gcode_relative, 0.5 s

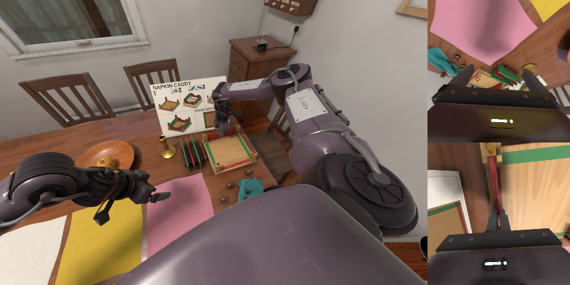R 557 -381 42, 0 0 -100, -97 23 0, 6. L 388 30 184, 17 -39 -91, 92 39 0, 110. Base. Head -33 52. Camera 118 -41 674, 51 -33 -79, -54 -84 0

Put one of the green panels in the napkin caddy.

T1 G91 G1 X0.0 Y0.2 Z2.1 A0.0 B0.0 C0.0 S14.9
T2 G91 G1 X0.0 Y-0.1 Z0.0
